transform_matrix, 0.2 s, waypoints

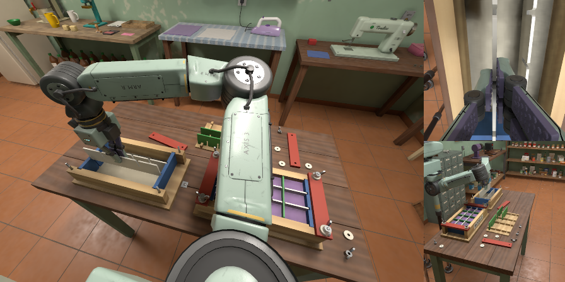R 462 388 128, 0 0 -100, 100 0 0, 3. Base. Camera 232 21 547, 65 18 -74, 27 -96 0
matrix: -0.005 1.000 -0.005 0.462 1.000 0.005 -0.004 0.388 -0.004 -0.005 -1.000 0.128; gripper: 0.003
base: 0.000 0.000 0.000

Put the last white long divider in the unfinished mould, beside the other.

matrix: -0.013 1.000 0.001 0.461 1.000 0.013 0.005 0.388 0.005 0.001 -1.000 0.101; gripper: 0.000
